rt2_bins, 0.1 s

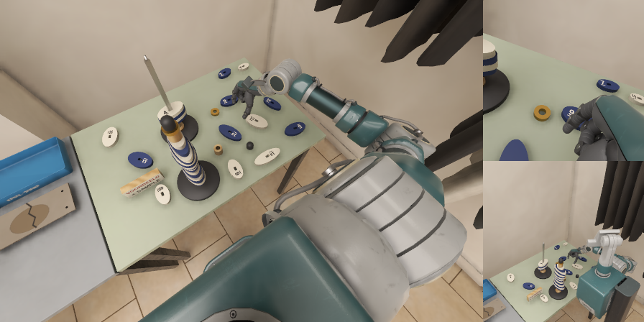R 512 -310 110, 4 34 -94, 100 -9 1, 43, tips 15 7 124, 15 86 125, 7 43 74, -10 40 66, -21 39 59. Base. Head -34 63. Camera 104 -41 654, 37 -25 -89, -57 -82 0

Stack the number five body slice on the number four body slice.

0 116 113 125 126 128 121 142 128 128 128 128 128 128 128 128 128 128 128 128 128 128 128 128 128 128 128 128
